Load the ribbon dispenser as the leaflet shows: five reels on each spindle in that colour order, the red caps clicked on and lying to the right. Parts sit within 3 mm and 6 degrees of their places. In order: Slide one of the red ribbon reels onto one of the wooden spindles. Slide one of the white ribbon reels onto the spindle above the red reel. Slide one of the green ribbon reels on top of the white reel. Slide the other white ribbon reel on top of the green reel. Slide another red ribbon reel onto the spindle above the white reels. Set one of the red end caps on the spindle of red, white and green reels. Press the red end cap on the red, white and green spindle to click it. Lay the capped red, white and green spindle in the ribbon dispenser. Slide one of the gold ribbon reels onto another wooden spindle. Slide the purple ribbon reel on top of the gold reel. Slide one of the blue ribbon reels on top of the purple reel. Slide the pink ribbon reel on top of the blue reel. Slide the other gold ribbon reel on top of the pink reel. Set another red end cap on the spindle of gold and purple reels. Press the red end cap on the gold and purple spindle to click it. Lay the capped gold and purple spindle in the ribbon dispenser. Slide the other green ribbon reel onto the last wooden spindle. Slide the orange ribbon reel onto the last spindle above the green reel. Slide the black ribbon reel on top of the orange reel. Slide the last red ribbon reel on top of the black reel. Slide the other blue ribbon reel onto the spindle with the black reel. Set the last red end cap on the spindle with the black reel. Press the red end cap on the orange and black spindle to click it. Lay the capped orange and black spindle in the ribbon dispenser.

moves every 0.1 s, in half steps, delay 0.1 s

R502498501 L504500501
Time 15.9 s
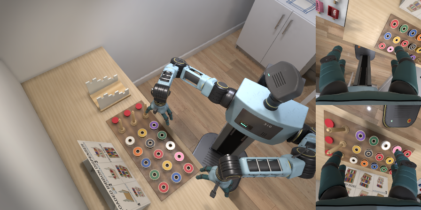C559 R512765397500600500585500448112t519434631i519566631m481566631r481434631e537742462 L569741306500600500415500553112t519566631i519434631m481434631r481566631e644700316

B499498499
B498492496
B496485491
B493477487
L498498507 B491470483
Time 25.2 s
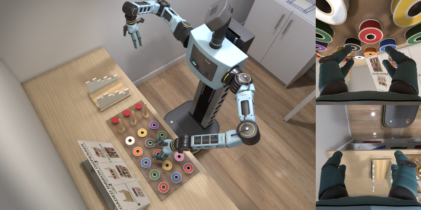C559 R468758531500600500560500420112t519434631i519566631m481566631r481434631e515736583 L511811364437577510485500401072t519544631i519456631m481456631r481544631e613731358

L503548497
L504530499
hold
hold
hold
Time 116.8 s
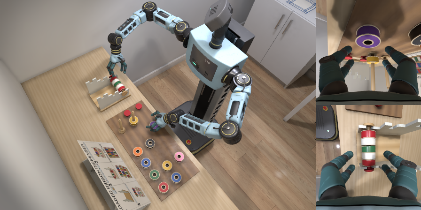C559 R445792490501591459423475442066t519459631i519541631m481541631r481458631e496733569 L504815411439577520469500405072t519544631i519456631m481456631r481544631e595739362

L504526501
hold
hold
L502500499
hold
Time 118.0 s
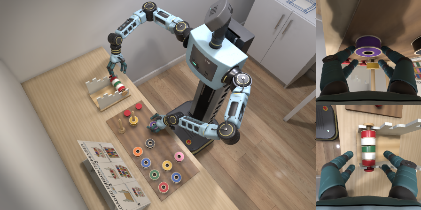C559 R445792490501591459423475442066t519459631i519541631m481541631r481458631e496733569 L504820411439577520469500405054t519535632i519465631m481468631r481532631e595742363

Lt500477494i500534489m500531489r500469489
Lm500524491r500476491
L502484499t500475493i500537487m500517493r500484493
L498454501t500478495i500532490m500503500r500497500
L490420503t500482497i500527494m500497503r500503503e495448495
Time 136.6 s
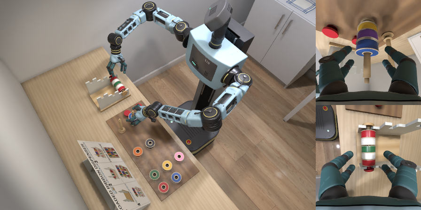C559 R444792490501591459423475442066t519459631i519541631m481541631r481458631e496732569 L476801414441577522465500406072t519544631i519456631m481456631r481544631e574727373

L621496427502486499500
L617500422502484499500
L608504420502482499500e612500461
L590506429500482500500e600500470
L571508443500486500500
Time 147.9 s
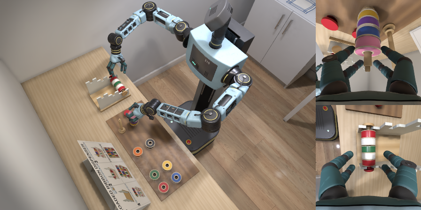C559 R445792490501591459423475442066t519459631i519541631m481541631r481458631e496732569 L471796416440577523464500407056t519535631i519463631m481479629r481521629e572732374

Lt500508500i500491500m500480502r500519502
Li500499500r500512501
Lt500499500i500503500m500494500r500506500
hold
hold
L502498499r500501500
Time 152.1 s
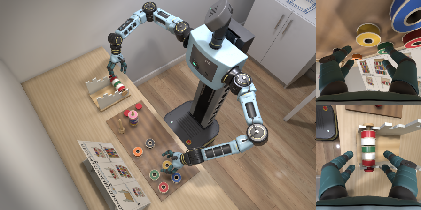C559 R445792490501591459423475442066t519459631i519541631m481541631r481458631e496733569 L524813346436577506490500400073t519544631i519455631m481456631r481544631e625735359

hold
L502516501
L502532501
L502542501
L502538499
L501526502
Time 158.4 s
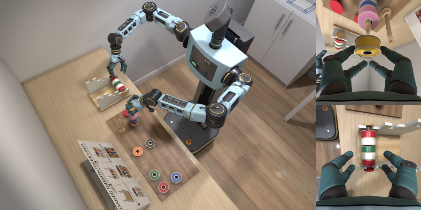C559 R445792490501591459423475442066t519459631i519541631m481541631r481458631e496733569 L472774416440577523464500407049t519531631i519465631m481490626r481510626e574719374

L502516499t500494499i500512498m500488503r500512503
L502532499502500499500t500495500i500510499m500489503r500511503
L503542497t500493499i500512498m500495501r500505501
L503544497t500489498i500517497m500503499r500497499
L504544499t500484496i500524494m500512496r500488496
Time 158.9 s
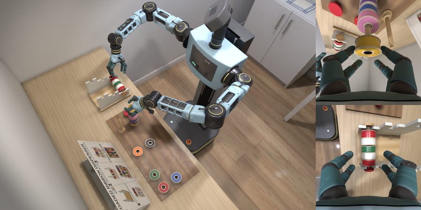C559 R445792490501591459423475442066t519459631i519541631m481541631r481458631e496733569 L471778416440577524464500407051t519532631i519465631m481478630r481523630e574721374

L504546501t500482496i500528493m500515495r500485495
L502546501t500483496m500511496r500489496
L502546501t500486497i500524494m500503499r500497499
L504532499t500489498i500519496m500494502r500506502
L504518499t500491499i500515498m500490504r500510504
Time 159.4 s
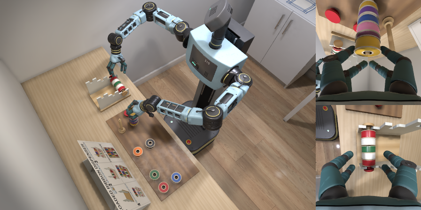C559 R445792490501591459423475442066t519459631i519541631m481541631r481458631e496733569 L471788416440577524464501407049t519531631i519466631m481491626r481510626e573725374

Lt500493499i500513498m500489503r500511503
Lt500494500i500511499m500491503r500509503
Lt500492499i500513498m500496501r500504501
Lt500489498i500518496m500503499r500498499
R510502491500494506500t500502500i500497500m500496500r500504500 Lt500494499i500509499m500503499r500497499
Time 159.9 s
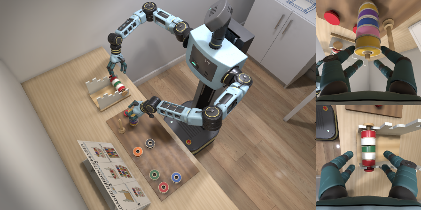C559 R445792490501591459423475442066t519459631i519541631m481541631r481458631e496733569 L471790416440577524464501407051t519532631i519465631m481479630r481521630e572726374

R522508473502482514500t500510499i500485499m500485499r500515499 Lt500500499i500499500m500501500r500499500
R538512452502468522500t500504500i500495500m500495500r500505500 Lt500502500i500498500m500497500r500503500
R554516433502456531500t500512498i500482497m500482497r500518497 L504496499t500504500i500496500m500494501r500506501
R558514426503452532500t500497500i500505500m500505500r500495500 L515490494t500511500i500490500m500482501r500518501
R553510431503454532500 L537480483500498500500t500514500i500486500m500479502r500521502e528478480
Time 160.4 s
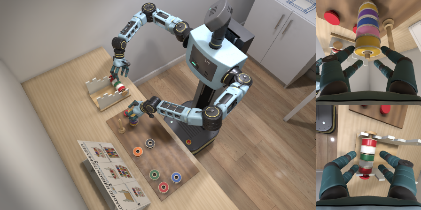C559 R450795482496592460438466429045t519468630i519530630m481529630r481471630e495734568 L471790416440577524464501407056t519535631i519462631m481478629r481523630e572726374

R545504444502458531500t500493501 L561472464500496500500t500508500i500492500m500481501r500518501e552472465
R536500459502456531500 L581468442500492500500i500499500e576468454
R530498467501452535500 L587472418500490500500t500499500m500494500r500506500e594480449
R527496470502446537500 L582480398500488500500e595488455
R527496470503442541500 L570494387499486498500
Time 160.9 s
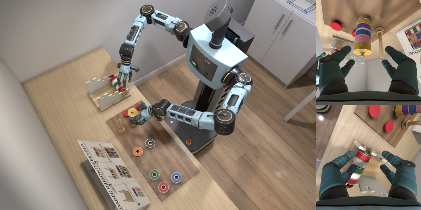C559 R458796472488591459474458413059t519462631i519538631m481538631r481462631e493735565 L484784405439576521468500405074t519545631i519454632m481457631r481543631e584721367

R527496470503442541500 L554506381499486498500
R525494470504444538500 L540512389499486498500
R524492473503450534500 L527514410500490500500
R522492475502454531500 L518514424500490500500
R521494478502458531500 L514516432500492500500
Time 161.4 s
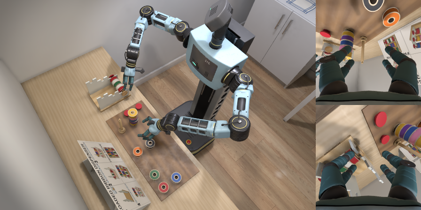C559 R462795466481587455521459411060t519462631i519538631m481538631r481462631e492736564 L493786383438577515477500403073t519545631i519455632m481457631r481544631e600723361

R522496475503454532500 L515522421500490500500
R524498473502450537500 L521532403500488500500
R525500470503444539500 L525540387498486501500
R525502470503442541500 L529550380498486501500
R524504473503444539500 L531558379498490501500
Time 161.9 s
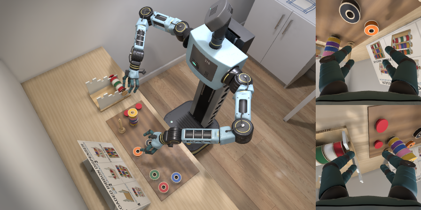C559 R466794460476583449559471425060t519462631i519538631m481538631r481462631e491738563 L496792364437577511484500401073t519545631i519455632m481457631r481544631e605727359

R523506477504448536500 L534564383500492500500
R524514473502456531500 L535570388
R531524462501464525500 L537574394498494501500
R540542449502470520500 L534570407
R549564438502472520500e475546441 L530560427498496501500
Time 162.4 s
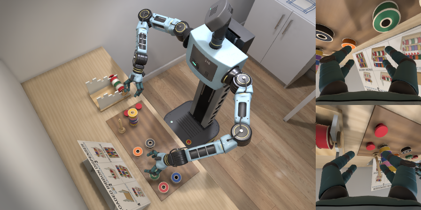C559 R471797453476578443585489449060t519462631i519538631m481538631r481462631e490740561 L503806341436577508489501401073t519545631i519455632m481457631r481544631e607737359

R549574438501474518500e476546436 L522542452
R543570446500480515500e484546442
R532550464501486510500 L506508492
R518528483500492506500
hold
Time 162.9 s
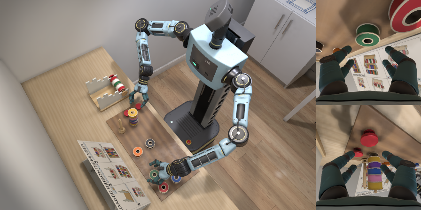C559 R479809442476577440593499462060t519462631i519538631m481538631r481462631e486749550 L506813332436577507490500401073t519545631i519455632m481457631r481544631e606742360

R504504501
hold
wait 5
R499498502 L501498504
L499498504
hold
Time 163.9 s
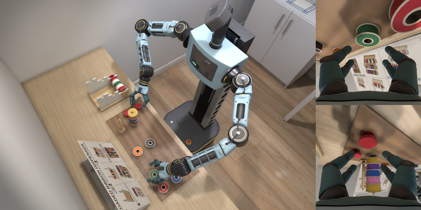C559 R480811442476576440593500464060t519462631i519538631m481538631r481462631e486750549 L506813333436577506490500401073t519545631i519455632m481457631r481544631e606742360

L501498502
hold
hold
R502516501
R502534501
R502544501
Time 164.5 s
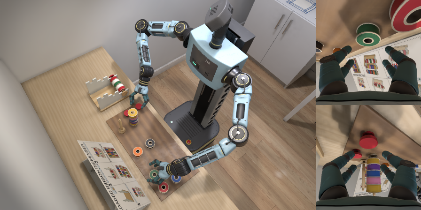C559 R480812442476576440593500464060t519462631i519538631m481538631r481462631e486750549 L506813333436577506490500401073t519545631i519455632m481457631r481544631e606742360

R501540502
R501526502
hold
R502504501
hold
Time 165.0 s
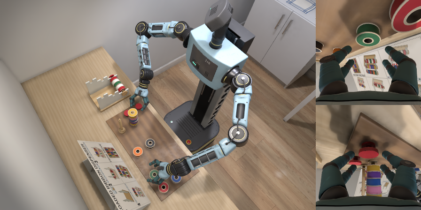C559 R480819442476576440593500464060t519462631i519538631m481538631r481462631e487753548 L506813333436577506490500401073t519545631i519455632m481457631r481544631e606742360

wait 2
Rt500512500i500488500m500488500r500512500
hold
Rt500512500i500488500m500488500r500512500
Rt500511500i500488500m500488500r500512500
Rt500504499i500493499m500495499r500505499
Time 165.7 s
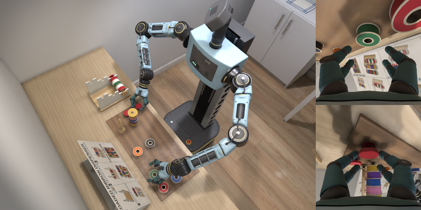C559 R480819442476576440593500464040t519472631i519529631m481528631r481472631e487753548 L506813333436577506490500401073t519545631i519455632m481457631r481544631e606742360

Rt500510497i500483495m500487496r500513496
Rt500516494i500473490m500481492r500519492
Rt500517494m500481492r500519492
R502484499t500520493i500471489m500484493r500516493
R501456498t500520494m500492497r500508497
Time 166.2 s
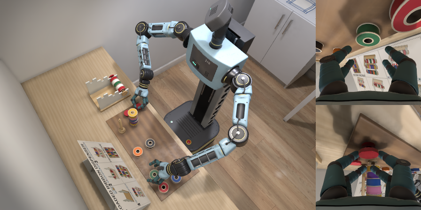C559 R480819442476576440593500464037t519474631i519527631m481508625r481492625e487753548 L506813333436577506490500401073t519545631i519455632m481457631r481544631e606742360

R499420490
R497390480500498500500
R494380472
R493384467500496500500
R495402466
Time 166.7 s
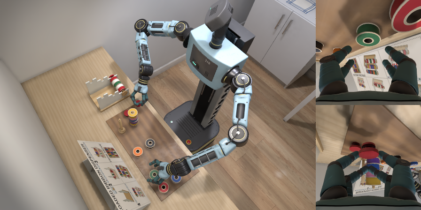C559 R479806440476576440593500464037t519475631i519527631m481506625r481494625e485748547 L506813333436577506490500401073t519545631i519455632m481457631r481544631e606742360

R496422470
R495430466500498500500
R491422455500498500500e480476450
R488414433
R482416414498498501500
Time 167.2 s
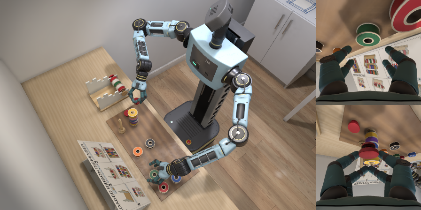C559 R478787433478576440594500465037t519475631i519527631m481506625r481494625e481744541 L506813333436577506490500401073t519545631i519455632m481457631r481544631e606742360

R482430407
R485450415
R489470439
R495486466
hold
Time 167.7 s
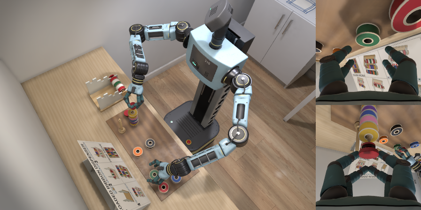C559 R474773414479576439594500467037t519475631i519527631m481506625r481494625e478740524 L506813333436577507490500401073t519545631i519455632m481457631r481544631e606742360

hold
hold
hold
hold
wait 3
R501516504501500498500
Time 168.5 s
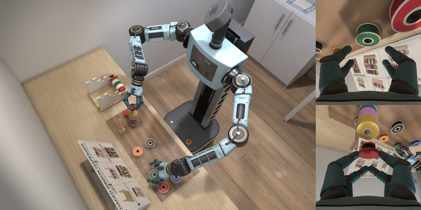C559 R473772413478576439594500466037t519475631i519527631m481506625r481494625e478740522 L506813333436577507490500401073t519545631i519455632m481457631r481544631e606742360

R499532504
R499538504
R501534502501500498500
R501528504
R502524501
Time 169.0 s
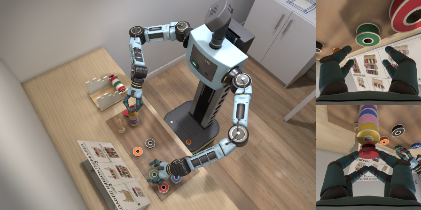C559 R473778413479577440594499466037t519475631i519527631m481506625r481494625e478742522 L506813333436577507490500401073t519545631i519455632m481457631r481544631e606742360

R501516502
hold
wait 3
Rt500510498i500484496m500497499r500503499
Rt500499500i500499500m500501500r500501500
Rt500498500i500502500m500502500r500498500
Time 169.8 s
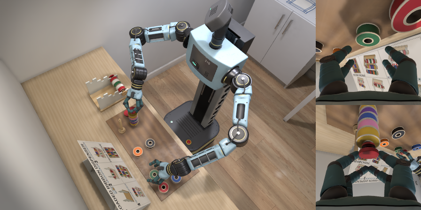C559 R473781413480577440594499466037t519474631i519527631m481506625r481494625e478743522 L506813333436577507490500401073t519545631i519455632m481457631r481544631e606742360

Rt500496500i500504500m500504500r500496500
Rt500490500i500510500m500518503r500482503
Rt500488500i500512499m500523505r500477505
Rt500494500i500506500m500522505r500478505
Rt500499500i500501500m500515503r500484503
Ri500497500m500509501
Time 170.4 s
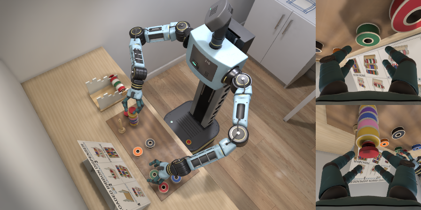C559 R473781413480577440594499466061t519462631i519539631m481526630r481474630e478743522 L506813333436577507490500401073t519545631i519455632m481457631r481544631e606742360

Ri500498500r500495501
Rr500497500
Rm500502500
R501488504
R499468504
R486458508
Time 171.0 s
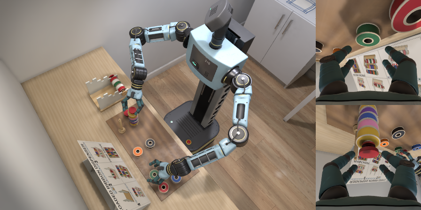C559 R473781413480577440594499466057t519464631i519537631m481535631r481465631e478743522 L506813333436577507490500401073t519545631i519455632m481457631r481544631e606742360

R464464512
R454486515
R459508516
R472520512
R485524506
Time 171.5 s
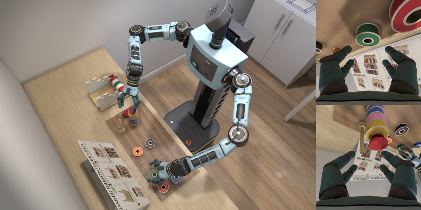C559 R467776415480577440594499467057t519464631i519537631m481536631r481464631e478741524 L506813333436577507490500401073t519545631i519455632m481457631r481544631e606743360

R495522504
R500520500
R500520500501500502500i500499500
R500520500
hold
